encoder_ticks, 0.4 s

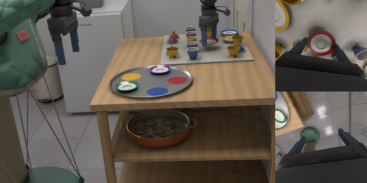R joints 106 82 -82 130 -73 107 -129, 513 -431 243, 0 0 -100, 0 -100 0, 110. L joints 105 42 -113 83 103 -78 14, 906 305 50, 0 0 -100, -41 -91 0, 91. Torso joints 576. Base. Camera 973 -1500 594, -22 89 -40, 98 19 -9
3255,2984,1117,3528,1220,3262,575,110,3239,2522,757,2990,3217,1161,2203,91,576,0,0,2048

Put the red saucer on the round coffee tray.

3254,2984,1117,3528,1219,3261,574,110,3279,2489,769,3028,3241,1134,2294,81,577,0,0,2048
